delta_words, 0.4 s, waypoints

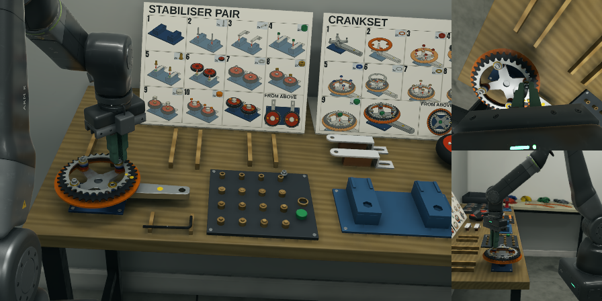R -184 656 904, 0 100 0, 76 0 65, 9. Base. Camera 737, 3 57 82, 100 -5 0

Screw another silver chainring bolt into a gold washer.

R near 1 cw 51 close 9 B500500500
